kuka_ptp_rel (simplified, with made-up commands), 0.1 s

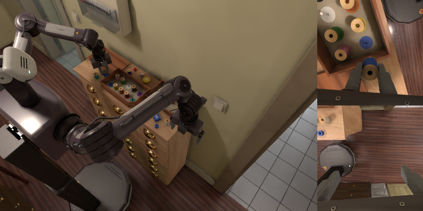R joints 7 140 -15 96 -78 49 91, 349 -530 279, 0 0 -100, 0 -100 0, 110. L joints 120 28 -119 99 -72 23 -142, 496 129 111, 0 1 -100, -87 49 0, 26. Torso joints 882. Base. Camera -35 -699 1087, 44 35 -83, 59 -81 -2

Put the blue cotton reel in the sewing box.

R: PTP_REL {A1 0.06, A2 0.02, A3 0.04, A4 0.09, A5 -0.02, A6 -0.01, A7 0.07}
L: PTP_REL {A1 -0.75, A2 -1.08, A3 0.10, A4 -0.42, A5 0.64, A6 -0.32, A7 -0.34}
L: GRIP(23.1)
